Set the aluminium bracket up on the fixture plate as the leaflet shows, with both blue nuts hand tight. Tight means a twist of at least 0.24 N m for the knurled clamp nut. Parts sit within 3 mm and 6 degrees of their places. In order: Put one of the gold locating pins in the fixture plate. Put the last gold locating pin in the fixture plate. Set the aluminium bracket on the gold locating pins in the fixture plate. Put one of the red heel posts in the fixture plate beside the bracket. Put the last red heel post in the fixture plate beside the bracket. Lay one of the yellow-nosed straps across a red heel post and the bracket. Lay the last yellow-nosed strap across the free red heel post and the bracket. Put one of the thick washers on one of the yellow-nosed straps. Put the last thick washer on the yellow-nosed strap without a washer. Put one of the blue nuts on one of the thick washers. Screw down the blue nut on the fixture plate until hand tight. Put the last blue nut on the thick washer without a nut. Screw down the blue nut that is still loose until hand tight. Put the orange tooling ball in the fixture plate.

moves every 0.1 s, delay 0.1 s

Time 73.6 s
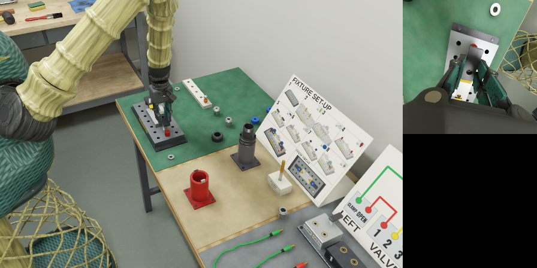C541 R460733547500600500410500457026e468572488

hold
hold
R499505501
R499512501e499505513
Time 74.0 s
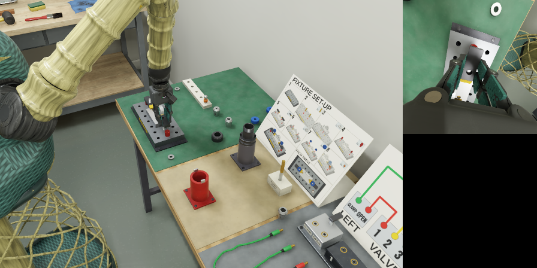C541 R461734547500600500410500457026e468572490

R500514500e499506515
R500512500e499505513
R499508500e499504509
R499504499500500500515e499502504
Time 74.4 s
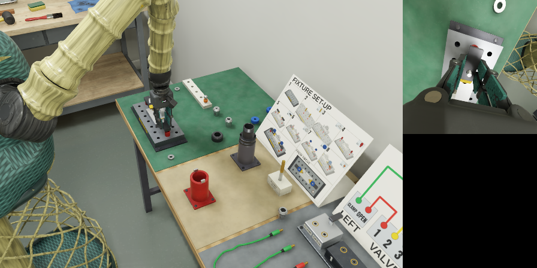C541 R460740547500600499410500457026e468575495

R500501500500500500511e500500501
hold
hold
hold
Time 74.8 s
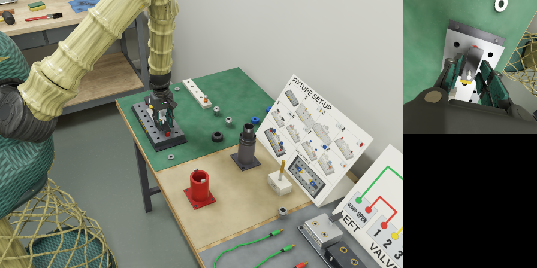C541 R461741547500600500410500457037e468575496

hold
R499490500
R500480498500500500503
R503473489
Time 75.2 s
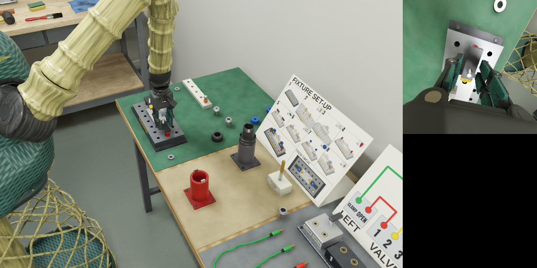C541 R461737546500600499410500457037e468573491

R505473479
R507485468e500487464
R510499460500500500500e501492473
R510512459e503498483
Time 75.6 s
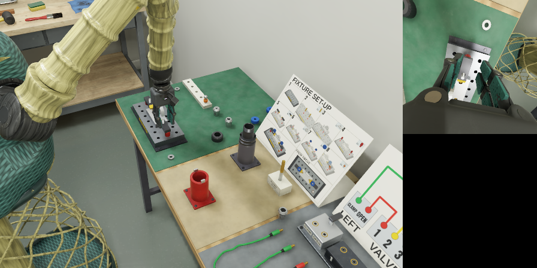C541 R463730536500600500410500457040e468568478

R510519461e504503494
R509523465e504505505
R507522470e502505512
R505518477e500505514
